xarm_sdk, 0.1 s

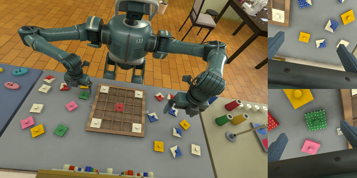R 371 -229 72, 0 -1 -100, 11 99 -1, 110. L 520 263 234, 0 0 -100, 0 100 0, 110. Base. Camera 766 7 704, -58 9 -81, -7 98 16
right.set_servo_cartesian([370.7, -229.3, 72.0, -179.7, 0.2, 173.7])
right.set_gripper_position(850)
left.set_servo_cartesian([519.9, 262.9, 234.4, -180.0, 0.0, -179.9])
left.set_gripper_position(850)
base.move(0.0, 0.0, 0.0)

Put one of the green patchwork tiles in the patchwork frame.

right.set_servo_cartesian([371.6, -227.4, 66.5, -179.7, 0.2, 173.7])
right.set_gripper_position(547)
left.set_servo_cartesian([519.9, 262.8, 234.4, -180.0, 0.0, -179.9])
left.set_gripper_position(541)
base.move(-0.1, 0.0, 0.0)
